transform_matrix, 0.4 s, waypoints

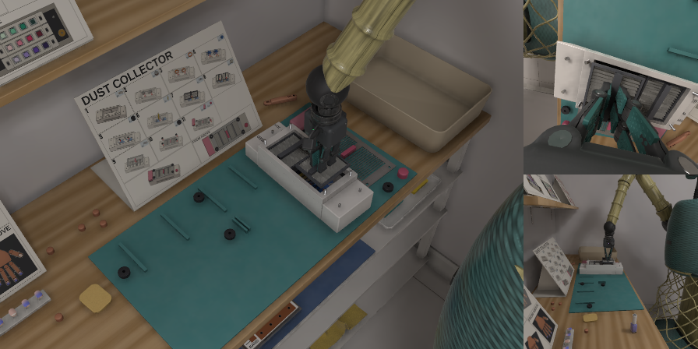R 605 -147 126, 1 -7 -100, 100 -10 2, 11. Base. Camera 83 604 1124, 45 -47 -76, -73 -69 0
matrix: 0.097 0.995 0.011 0.605 0.993 -0.096 -0.071 -0.147 -0.069 0.017 -0.997 0.126; gripper: 0.011
base: 0.000 0.000 0.000

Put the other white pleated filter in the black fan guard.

matrix: 0.097 0.995 0.013 0.606 0.993 -0.096 -0.072 -0.147 -0.071 0.020 -0.997 0.119; gripper: 0.000
base: 0.000 0.000 -0.001
